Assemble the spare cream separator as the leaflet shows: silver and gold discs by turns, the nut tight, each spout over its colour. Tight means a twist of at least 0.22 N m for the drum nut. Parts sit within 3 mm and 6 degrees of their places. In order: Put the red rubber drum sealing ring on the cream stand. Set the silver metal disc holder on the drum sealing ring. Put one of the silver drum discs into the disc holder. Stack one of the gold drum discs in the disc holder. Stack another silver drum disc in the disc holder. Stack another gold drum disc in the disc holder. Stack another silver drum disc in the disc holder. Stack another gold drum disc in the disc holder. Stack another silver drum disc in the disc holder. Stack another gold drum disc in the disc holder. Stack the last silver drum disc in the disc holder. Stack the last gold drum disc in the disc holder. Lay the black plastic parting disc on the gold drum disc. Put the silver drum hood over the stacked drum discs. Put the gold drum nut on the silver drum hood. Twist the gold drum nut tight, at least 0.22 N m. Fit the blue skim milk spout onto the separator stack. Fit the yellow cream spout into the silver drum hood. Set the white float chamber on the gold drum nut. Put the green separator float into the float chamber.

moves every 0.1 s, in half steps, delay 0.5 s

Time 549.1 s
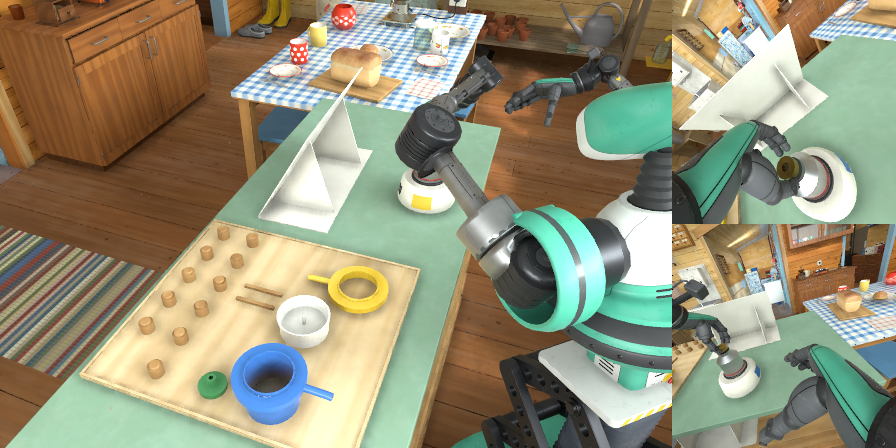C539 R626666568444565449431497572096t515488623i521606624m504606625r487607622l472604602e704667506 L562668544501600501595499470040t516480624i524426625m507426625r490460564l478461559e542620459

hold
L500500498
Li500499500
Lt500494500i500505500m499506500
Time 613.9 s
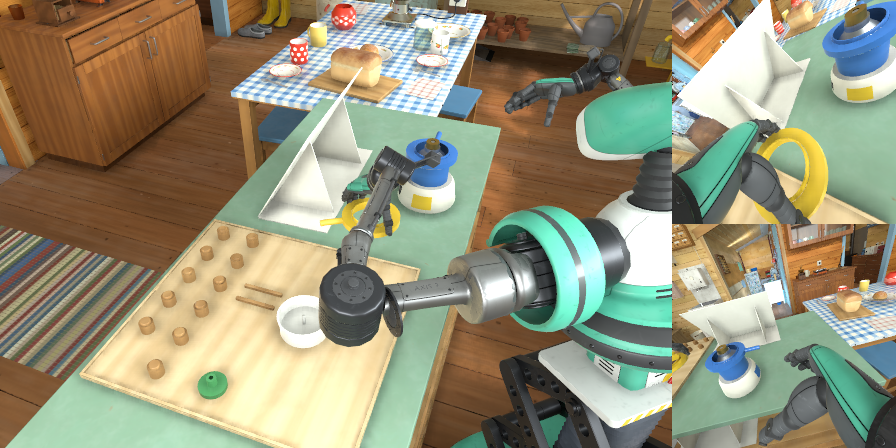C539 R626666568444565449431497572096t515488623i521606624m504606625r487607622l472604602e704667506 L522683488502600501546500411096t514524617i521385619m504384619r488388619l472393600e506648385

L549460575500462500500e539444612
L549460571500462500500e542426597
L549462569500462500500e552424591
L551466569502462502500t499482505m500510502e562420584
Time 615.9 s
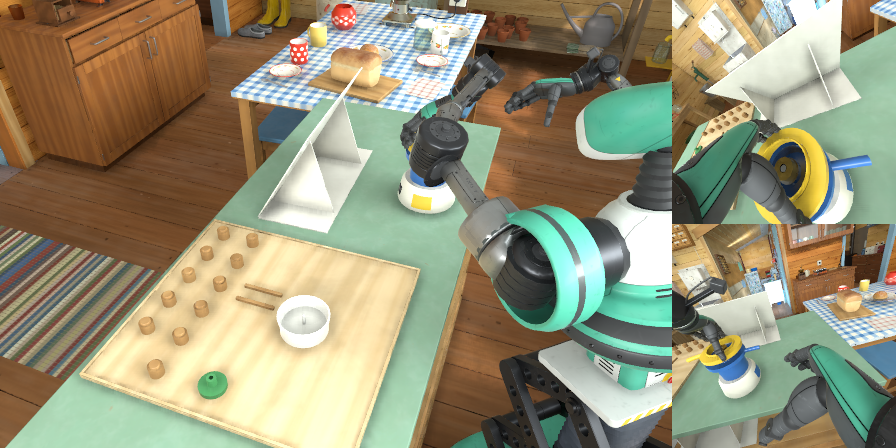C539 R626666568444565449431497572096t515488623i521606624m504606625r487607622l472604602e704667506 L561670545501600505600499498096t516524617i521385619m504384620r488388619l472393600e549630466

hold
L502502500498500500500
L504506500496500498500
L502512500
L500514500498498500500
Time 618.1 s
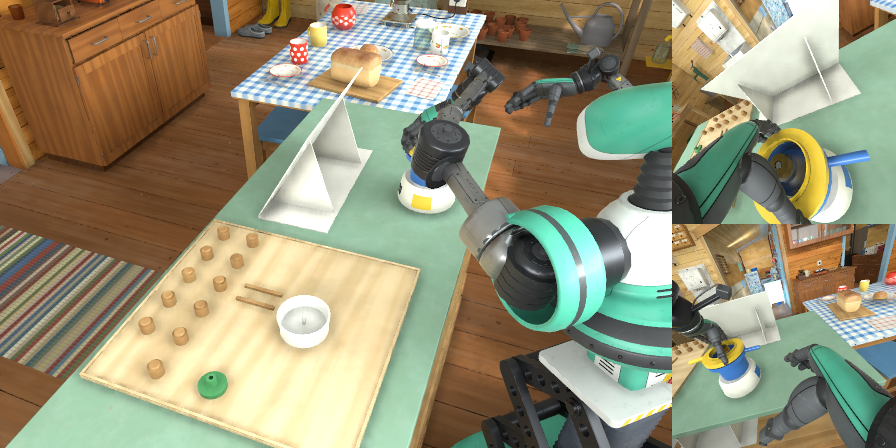C539 R626666568444565449431497572096t515488623i521606624m504606625r487607622l472604602e704667506 L562673545502600503600499498096t515525617i521386619m505385620r488389619l472393600e550632466

Lt499503498i500498498m500497498r500497498l500497498
Lt498507494i500492494m500492494r500490493l500491493
Lt499510489i500487490m500489490r500487490l498488488
Lt500507492r500490492
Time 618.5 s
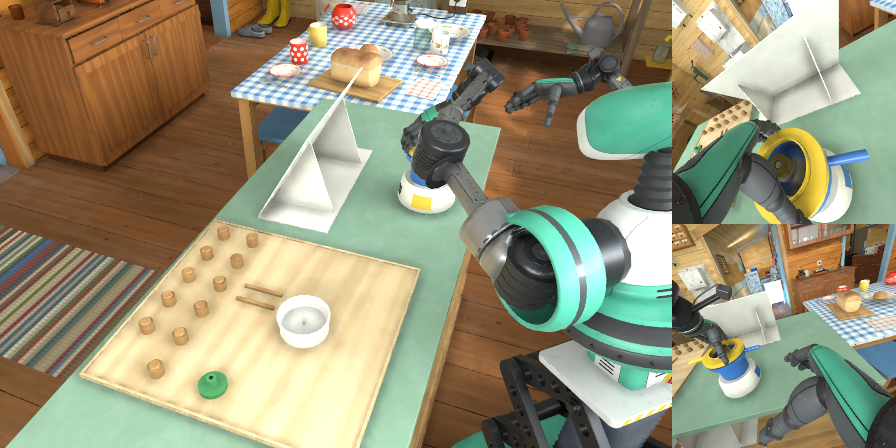C539 R626666568444565449431497572096t515488623i521606624m504606625r487607622l472604602e704667506 L562673545501600503600499498096t516526616i521384619m504383620r488387619l472392600e550632466

Lt501503496m500494495r500493494
Lt501500500r500495496
Ll499496496
Lr500498498
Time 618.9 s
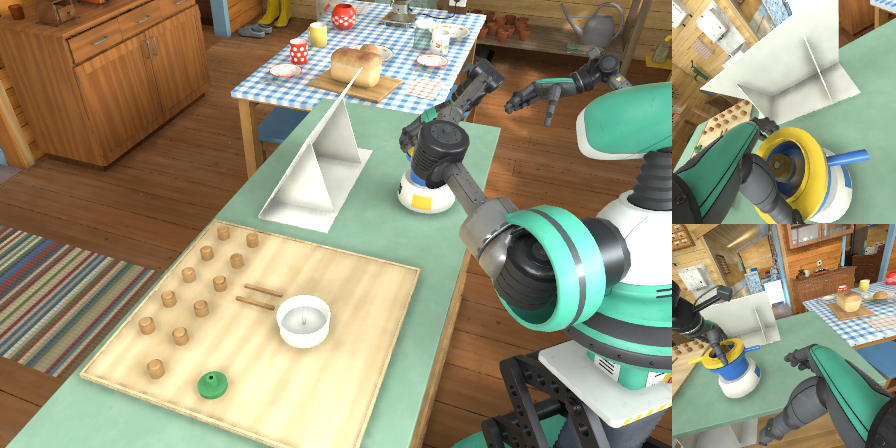C539 R626666568444565449431497572096t515488623i521606624m504606625r487607622l472604602e704667506 L562674545501600503600499498096t514531613i521381616m504379617r488383616l472388597e550632467

Ll499496496
L500488498l499497496
L500470498
L489462481500506500500e477472481
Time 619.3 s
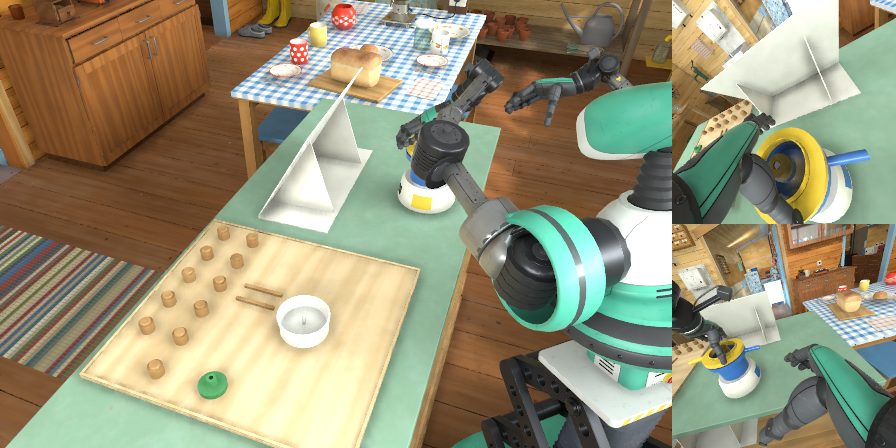C539 R626666568444565449431497572096t515488623i521606624m504606625r487607622l472604602e704667506 L562674545501600503600499498096t515537606i521370607m504370608r487370606l471380590e550632467

L469474450500518500500l500499499e433452452
L447492421500526500500e397454423
L438508406498530500500e388476409
L437512400498532498500e395494401
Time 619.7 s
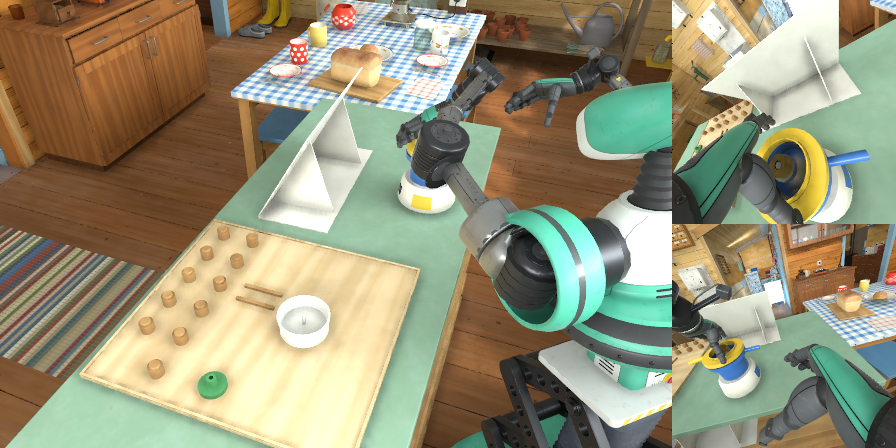C539 R626666568444565449431497572096t515488623i521606624m504606625r487607622l472604602e704667506 L562672545501600503600499498096t515537606i521370607m504369608r487369604l469376585e550632466

L439518400496532498500e403510394
L439514402498532500500e416512387
L438514404498532500500
L437514402498532500500
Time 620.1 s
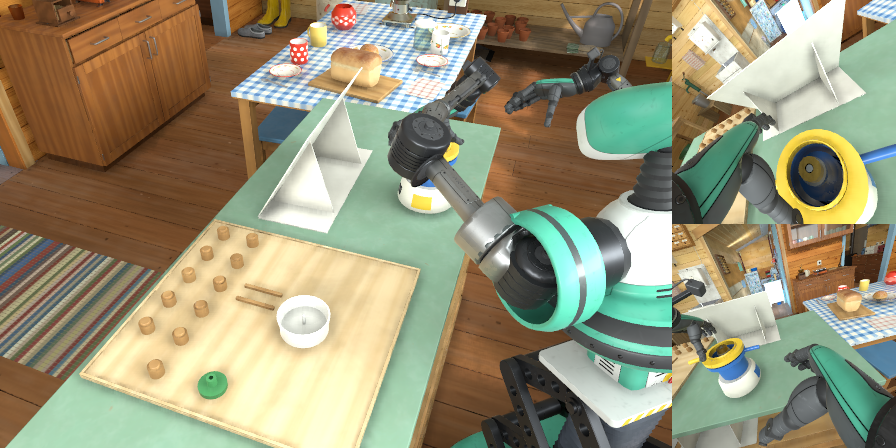C539 R626666568444565449431497572096t515488623i521606624m504606625r487607622l472604602e704667506 L554668534501600503599499485096t515537606i521370607m504369608r487369604l469375583e538624458

L437514402498532500500
L439514402498532500500
L440514404498532500500
L438514404498530500500
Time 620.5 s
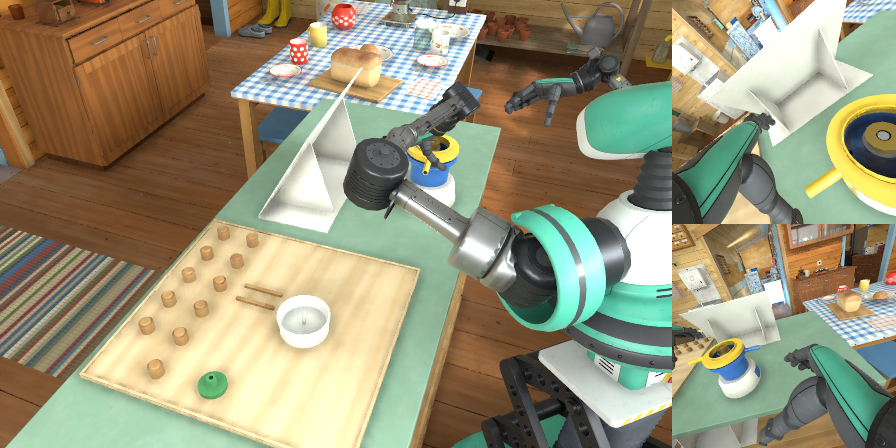C539 R626666568444565449431497572096t515488623i521606624m504606625r487607622l472604602e704667506 L542672514501600502593500463096t515537606i521370607m504369608r487369604l469375583e517624436

L438514404498530500500
L437514402498532500500
L437516402500532500500
L437516402500532500500
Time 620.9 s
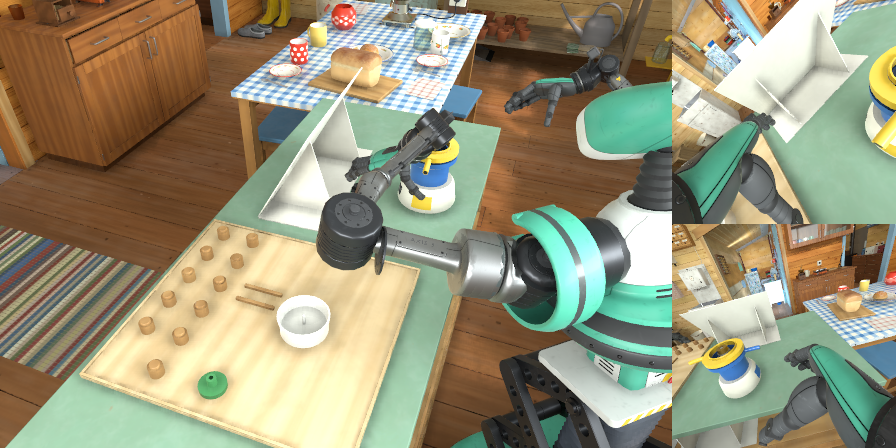C539 R626666568444565449431497572096t515488623i521606624m504606625r487607622l472604602e704667506 L528675494501600502582500442096t515537606i521370607m504369608r487369604l469375583e506633408

L438518404498532500500e569564391
L438518404498532500500
L438518404500532500500
L437520402500532500500e566538444
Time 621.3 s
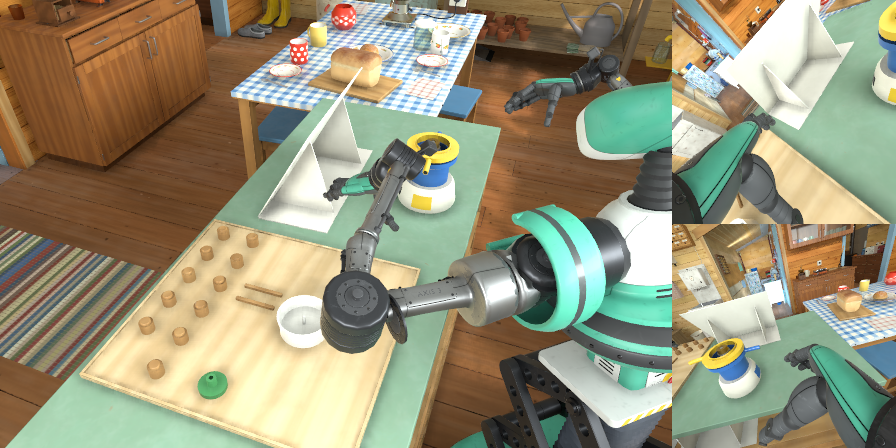C539 R626666568444565449431497572096t515488623i521606624m504606625r487607622l472604602e704667506 L515678475501600501567500425096t515537606i521370607m504369608r487369604l469375583e508646378

L440520404498532500500e557534456
L440518406498530502500e544530473
L442518410498530502500e533520482
L453522427500524500500e521516491
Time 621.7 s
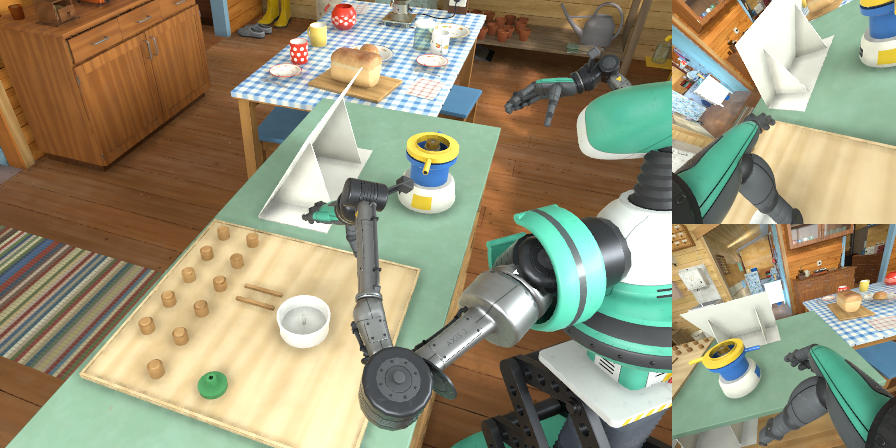C539 R626666568444565449431497572096t515488623i521606624m504606625r487607622l472604602e704667506 L502681455501600500548500412096t515537606i521370607m504369608r487369604l469375583e521658355

L471526454500516500500
L486524477498508500500
L495512492
hold
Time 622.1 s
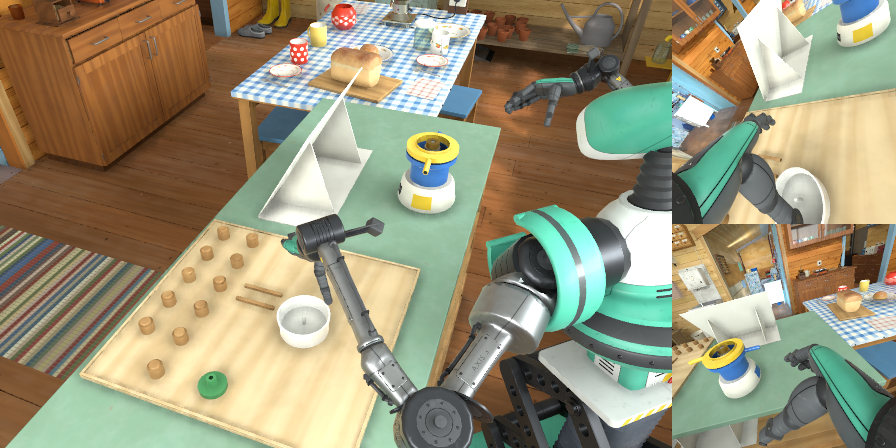C539 R626666568444565449431497572096t515488623i521606624m504606625r487607622l472604602e704667506 L490685435501600500528500404096t515537606i521370607m504369608r487369604l469375583e534666345

hold
hold
hold
L504516504t500495505i500506505m500506504r500506505l502504505
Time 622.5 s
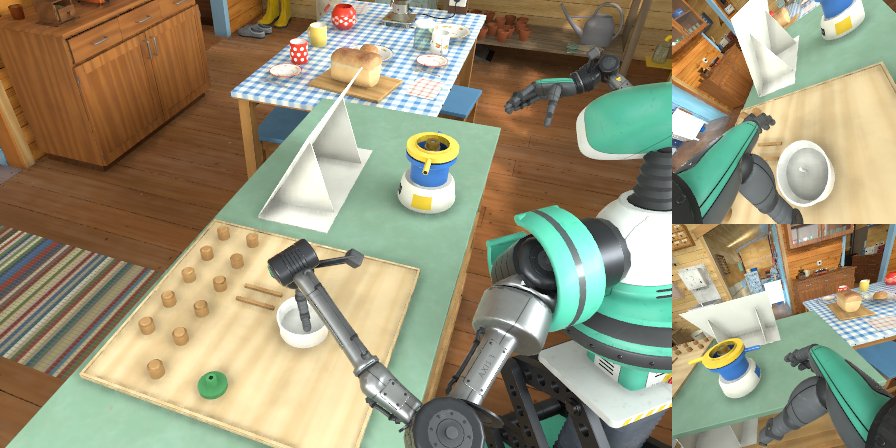C539 R626666568444565449431497572096t515488623i521606624m504606625r487607622l472604602e704667506 L484690427501600500517500402096t515537606i521370607m504369608r487369604l469375583e537668343

L508534505t500490509m500506505r500510509
L512546505t500491507i500506505r500505504l502504505
L510546503t500498502i500506504m500504504r500505504l501505505e516514495
L506542504t501500500m500505504l501504504
L504532502t500501500i500503502
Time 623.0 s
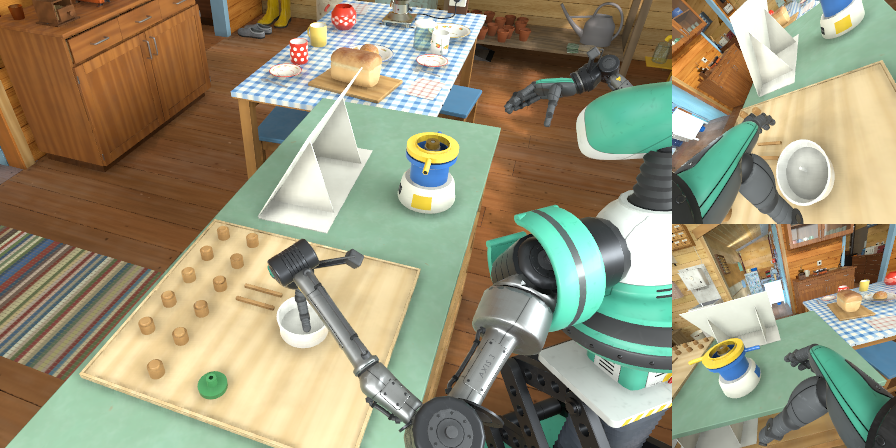C539 R626666568444565449431497572096t515488623i521606624m504606625r487607622l472604602e704667506 L484690427501600500518500402096t515537606i521370607m504369608r487369604l469375583e537668343

L502518500t500498501
Lt499500499
Lt500496502i500503502m500502501
L500500500t500499500i501500500m499500500
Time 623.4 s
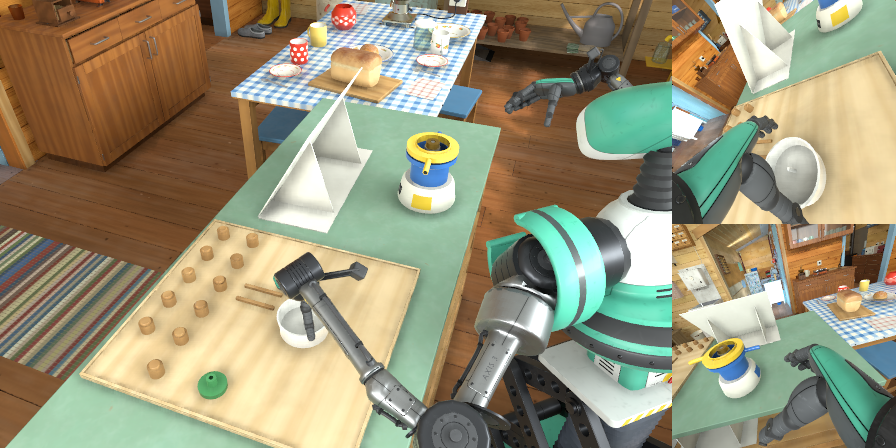C539 R626666568444565449431497572096t515488623i521606624m504606625r487607622l472604602e704667506 L486699428501600499518499402096t515528613i521378614m504376614r487377611l471381591e540669342

Lt500498502i500501501m500502502r500503502l500502502
Lt500496503i500504503m500505503r500505504l500504504
Lt500495503i500504503m500505503
Li500505503m500505503r500505503l500505504
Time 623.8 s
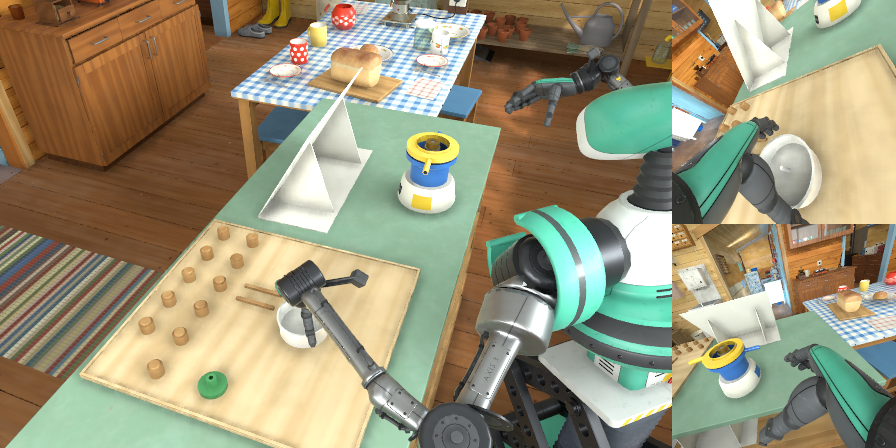C539 R626666568444565449431497572096t515488623i521606624m504606625r487607622l472604602e704667506 L486703428501600500518500402096t515527614i521380615m504380617r488379613l472383592e541670342

Li500505503m500504503r500506503l500505504
Lt500499501m500504503r500506503l500505503
Lt500499501i500504503m500505503r500505503l500504503
Lt500498502i500504503m500505503r500504503l500504503
Lt500497502i500505503m500506502r500504502l500504503
